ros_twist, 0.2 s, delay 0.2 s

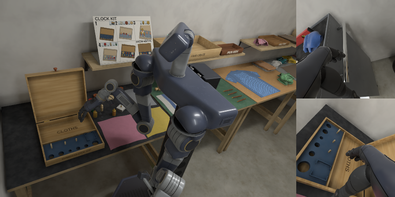R 330 -289 144, 0 0 -100, 100 0 0, 96, tips 15 -12 123, 21 106 124, 4 106 125, -13 107 122, -28 104 102. L 309 381 194, 0 0 -100, -91 -42 0, 96, tips 15 12 123, 21 -106 124, 4 -106 125, -13 -107 122, -28 -104 102. Base. Camera 500 616 996, -40 -70 -59, -91 39 15

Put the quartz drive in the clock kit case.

right_twist: {linear: {x: 0.000, y: 0.000, z: 0.000}, angular: {x: 0.00, y: 0.00, z: 0.00}}
right_gripper: {position: 0.096}
right_thumb: {thumb_x: 0.000, thumb_y: 0.000, thumb_z: 0.000}
right_index: {index_x: 0.000, index_y: 0.000, index_z: 0.000}
right_middle: {middle_x: 0.000, middle_y: 0.000, middle_z: 0.000}
right_ring: {ring_x: 0.000, ring_y: 0.000, ring_z: 0.000}
right_little: {little_x: 0.000, little_y: 0.000, little_z: 0.000}
left_twist: {linear: {x: 0.000, y: 0.000, z: 0.000}, angular: {x: 0.00, y: 0.00, z: 0.00}}
left_gripper: {position: 0.096}
left_thumb: {thumb_x: 0.000, thumb_y: 0.000, thumb_z: 0.000}
left_index: {index_x: 0.000, index_y: 0.000, index_z: 0.000}
left_middle: {middle_x: 0.000, middle_y: 0.000, middle_z: 0.000}
left_ring: {ring_x: 0.000, ring_y: 0.000, ring_z: 0.000}
left_little: {little_x: 0.000, little_y: 0.000, little_z: 0.000}
cmd_vel: {linear: {x: 0.009, y: 0.012}, angular: {z: -0.24}}
